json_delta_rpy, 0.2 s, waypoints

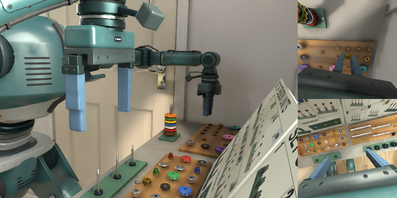R 379 -174 235, 0 0 -100, 0 -100 0, 110. L 406 513 89, 0 1 -100, 23 97 1, 21. Base. Camera 589 -485 326, -40 90 -19, 91 41 2

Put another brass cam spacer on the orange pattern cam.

{"right": {"position": {"x": 0.0, "y": 0.0, "z": 0.1}}, "left": {"position": {"x": -96.5, "y": -101.2, "z": 69.2}, "rotation": {"roll": -0.8, "pitch": 0.0, "yaw": -65.0}, "grip": 0.08}, "base": {"forward": -0.5, "left": 0.0, "turn_left": 0.0}}
